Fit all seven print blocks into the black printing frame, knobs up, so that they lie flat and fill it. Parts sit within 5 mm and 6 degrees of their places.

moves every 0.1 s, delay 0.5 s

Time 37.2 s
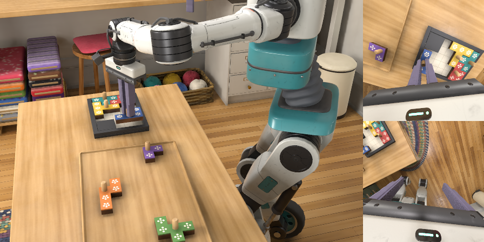C532 R516624631500600500531500595128e556567695 L464682544500600500428500570013e499597480

L500505500
L500506500
L500504500
hold
hold
L500503499
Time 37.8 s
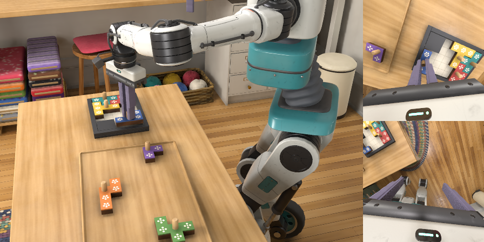C532 R516624631500600500531500595128e556567695 L464683544500600500428500570013e499598480

L500505499
L500504499
hold
hold
L500500500500500500510
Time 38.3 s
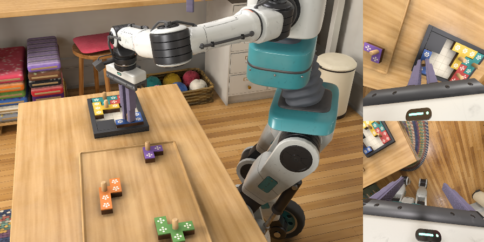C532 R516624631500600500531500595128e556567695 L464685544500600500428500569013e499598480

hold
hold
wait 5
L500498500
L500489500
L501480499
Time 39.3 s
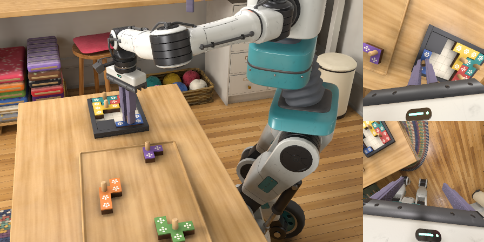C532 R516624631500600500531500595128e556567695 L464687544500600500428500569013e499599480

L503478493
L506481484499500500517
L509487472
L512492462
L515496455500500499500
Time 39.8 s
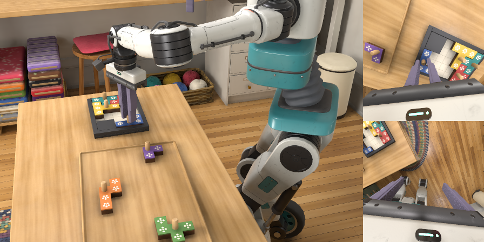C532 R516624631500600500531500595128e556567695 L464685544500600500428500569023e499598480

L517499452
L517500451
L517501450
L516501450
L516500450
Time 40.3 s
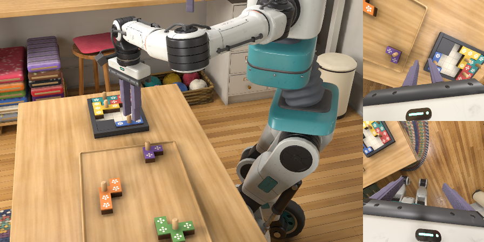C532 R516624631500600500531500595128e556567695 L468676530500600500428500569040e508596470

L517500451
L517500451e544507489
L516500450e540508492
L516500451e538509495
L517500450e536506497
